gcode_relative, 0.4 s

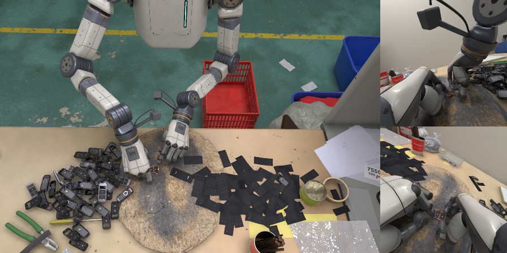R 524 -61 7, -4 25 -97, 98 19 1, 10, tips 18 29 107, 18 63 109, 7 45 63, -10 42 56, -22 42 51. L 499 -30 39, 57 -45 -69, -80 -10 -59, 0, tips 21 -44 80, 17 -48 125, 6 -44 75, -10 -40 67, -22 -39 60. Camera 962 14 980, -53 5 -85, 2 100 5

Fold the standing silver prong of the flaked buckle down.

T1 G91 G1 X0.0 Y0.0 Z0.0 A0.0 B0.0 C0.0 S0.0
T2 G91 G1 X4.6 Y-2.9 Z-8.7
